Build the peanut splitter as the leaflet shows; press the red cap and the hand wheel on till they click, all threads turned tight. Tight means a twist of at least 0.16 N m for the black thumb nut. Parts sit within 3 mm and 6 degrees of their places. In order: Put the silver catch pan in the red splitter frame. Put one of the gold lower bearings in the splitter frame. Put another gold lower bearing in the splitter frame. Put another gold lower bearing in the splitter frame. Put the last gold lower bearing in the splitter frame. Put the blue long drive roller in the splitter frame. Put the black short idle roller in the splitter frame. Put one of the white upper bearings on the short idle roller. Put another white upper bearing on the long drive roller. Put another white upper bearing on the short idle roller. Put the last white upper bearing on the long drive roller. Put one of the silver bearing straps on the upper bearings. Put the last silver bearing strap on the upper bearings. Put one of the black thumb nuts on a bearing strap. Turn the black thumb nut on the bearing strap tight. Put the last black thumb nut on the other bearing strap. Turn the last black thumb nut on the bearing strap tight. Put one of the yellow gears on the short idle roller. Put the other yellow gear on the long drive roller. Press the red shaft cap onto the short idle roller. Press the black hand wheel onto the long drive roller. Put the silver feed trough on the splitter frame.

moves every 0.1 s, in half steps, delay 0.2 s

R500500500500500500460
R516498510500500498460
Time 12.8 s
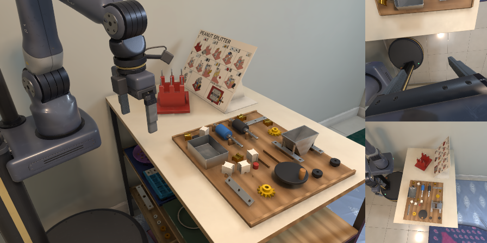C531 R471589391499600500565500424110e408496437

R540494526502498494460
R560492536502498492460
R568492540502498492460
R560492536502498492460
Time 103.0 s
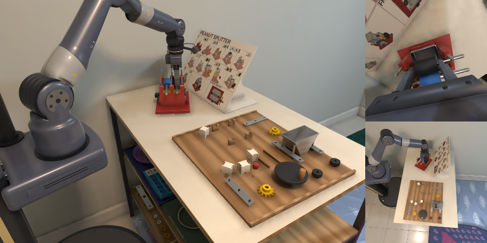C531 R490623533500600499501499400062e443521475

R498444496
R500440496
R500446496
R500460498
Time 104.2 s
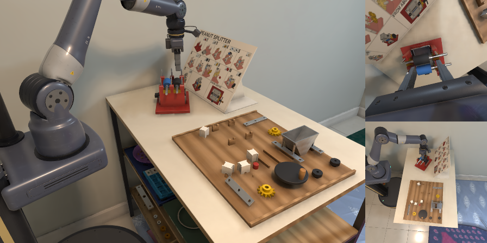C531 R492605526500600499510499401048e440513467

R520490436500476500500
R518494446500478500500
R518496444500478500500
R526502422500470500500
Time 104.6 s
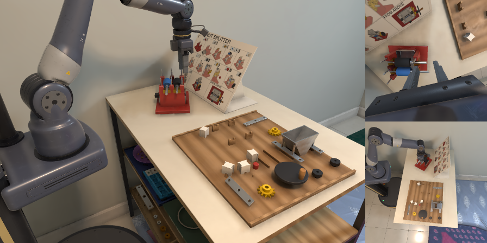C531 R498602509500600500534500406038e440508457

R535510400500462500500
R537526390500458500500
R537542392500458498500
R533566404498462498500
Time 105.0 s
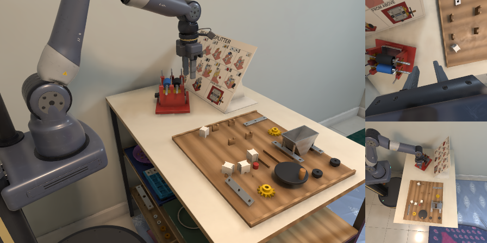C531 R505603489500600500558501418038e442505447

R529586416498466500500
R524596430500472500500
R520598440500476498500
R514584460498484498500
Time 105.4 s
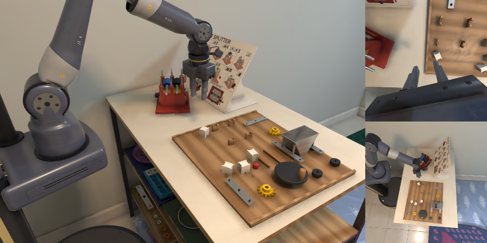C531 R512616471500600500576500435038e448508443

R506564480
R502534492500498500500
hold
R500498500
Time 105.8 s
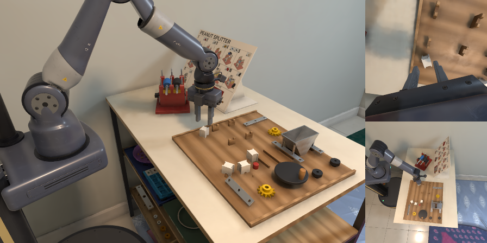C531 R515635462500600500584500445038e459515442

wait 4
R498498500
hold
R498500500
R498500500
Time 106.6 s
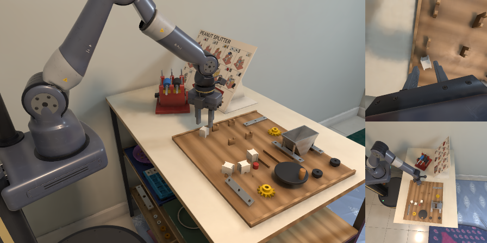C531 R515636462500600500584500446038e459516443

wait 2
R500512500500500498500
R500526500
R498528498
R498524498
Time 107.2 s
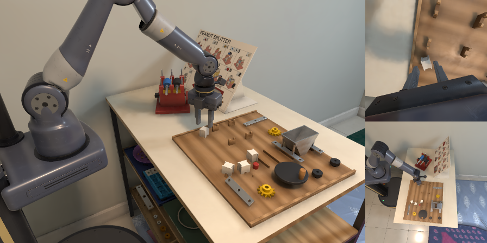C531 R515638462500600500584500446038e460516443

R500514498
R500504500
hold
R498498500500498500462
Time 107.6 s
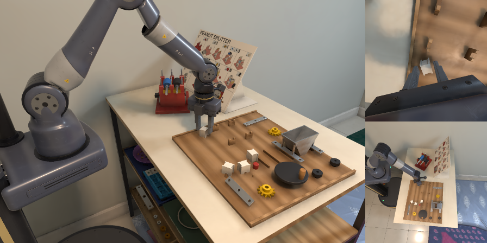C531 R515643462500600500584500446038e463519444

hold
hold
hold
hold
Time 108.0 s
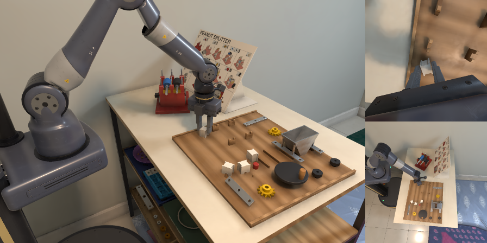C531 R515643462500600500584500446025e462519444

hold
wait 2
R496468504500504500500
R492438514500508500500
R478428544500522500500
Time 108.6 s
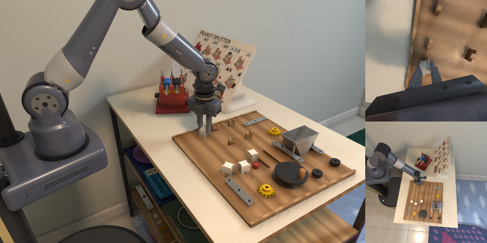C531 R515642462500600500584500446022e463519444

R464432574500536500500
R455438592500544500500
R455440596502548502500
R455442596502548502500
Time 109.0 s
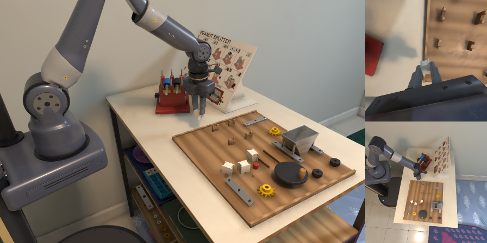C531 R509627474501600500571499430022e453512446

R455442598502548502500
R455442598500548500500
R455442596500548500500
R455444594502546500500
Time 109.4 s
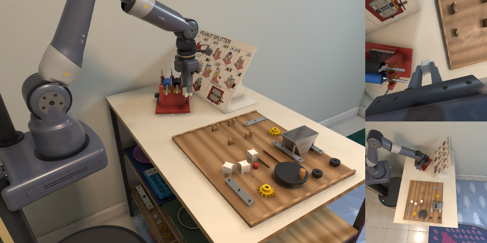C531 R500614496501600500541499409022e444508453

R459450588502544502500
R470478564502534502500
R482504540502522500500
R492510518
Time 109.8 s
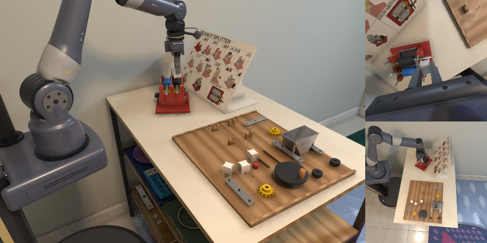C531 R491603516501600500508500400022e437508459

R496502504500502500500
hold
hold
hold
